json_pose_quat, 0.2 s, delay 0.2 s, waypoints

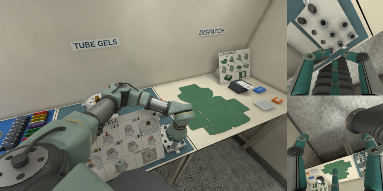R 309 -462 1345, 0 0 -100, 0 100 0, 142, tips 0 -82 147, 71 41 147, -71 41 147. L 462 87 941, 0 1 -100, 70 -71 0, 27, tips 0 22 146, 19 -11 147, -19 -11 147. Base. Head 33 40. Camera 97 44 1550, 64 41 -65, 54 -84 0
{"right": {"position": [0.309, -0.462, 1.345], "rotation": [0.001, 0.000, -1.000, -0.001], "gripper": 0.142, "thumb": [0.000, -0.082, 0.147], "index": [0.071, 0.041, 0.147], "middle": [-0.071, 0.041, 0.147]}, "left": {"position": [0.462, 0.087, 0.941], "rotation": [0.003, -0.925, -0.379, -0.002], "gripper": 0.027, "thumb": [0.000, 0.022, 0.146], "index": [0.019, -0.011, 0.147], "middle": [-0.019, -0.011, 0.147]}, "base": [0.000, 0.000, 0.000], "head": [0.572, 0.701]}

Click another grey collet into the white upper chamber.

{"right": {"rotation": [0.000, -0.001, -1.000, 0.000]}, "left": {"position": [0.462, 0.087, 0.922], "rotation": [0.002, -0.927, -0.376, -0.004], "gripper": 0.028, "index": [0.020, -0.011, 0.147]}, "base": [0.000, 0.000, -0.001]}
